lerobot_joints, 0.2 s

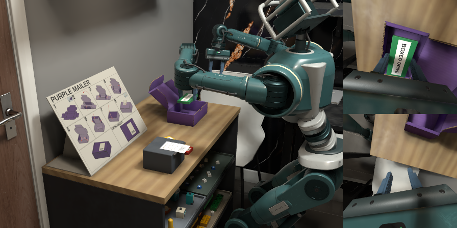R joints 85 53 -67 96 -82 102 -81, 475 -248 927, -1 19 -98, 82 56 10, 42. L joints 93 11 -86 78 -87 96 -16, 491 5 885, -1 1 -100, 99 12 -1, 55. Torso joints 270. Base. Camera -314 1514 1489, 47 -80 -37, -86 -51 -1
{"right_j1.pos": 84.8, "right_j2.pos": 52.6, "right_j3.pos": -67.3, "right_j4.pos": 95.5, "right_j5.pos": -82.4, "right_j6.pos": 101.6, "right_j7.pos": -80.6, "right_grip.pos": 38, "left_j1.pos": 93.5, "left_j2.pos": 11.2, "left_j3.pos": -86.2, "left_j4.pos": 77.6, "left_j5.pos": -87.2, "left_j6.pos": 95.9, "left_j7.pos": -16.1, "left_grip.pos": 50, "t1.pos": 270.4, "forward.pos": 0.0, "left.pos": 0.0, "turn_left.pos": 0.0}

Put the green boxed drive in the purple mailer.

{"right_j1.pos": 84.8, "right_j2.pos": 52.6, "right_j3.pos": -67.3, "right_j4.pos": 95.6, "right_j5.pos": -82.4, "right_j6.pos": 101.6, "right_j7.pos": -80.6, "right_grip.pos": 38, "left_j1.pos": 92.8, "left_j2.pos": 9.5, "left_j3.pos": -86.5, "left_j4.pos": 76.3, "left_j5.pos": -88.0, "left_j6.pos": 94.8, "left_j7.pos": -17.2, "left_grip.pos": 41, "t1.pos": 270.5, "forward.pos": 0.0, "left.pos": 0.1, "turn_left.pos": 0.0}
